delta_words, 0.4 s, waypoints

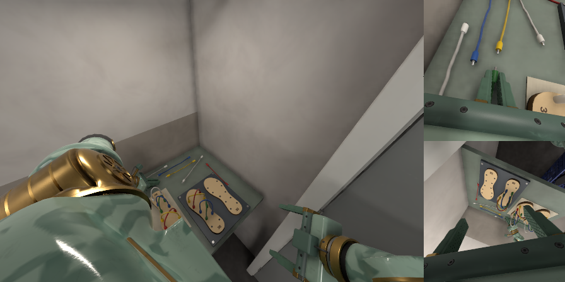R 174 401 136, -31 76 57, -37 46 -81, 100. L -321 696 485, 55 67 50, 67 0 -74, 11. Base. Head 46 39. Camera 707, 0 63 78, 100 0 0

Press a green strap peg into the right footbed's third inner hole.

R away 1 tipaway 0 L up 10 away 1 tipaway 0 close 11 B500500500
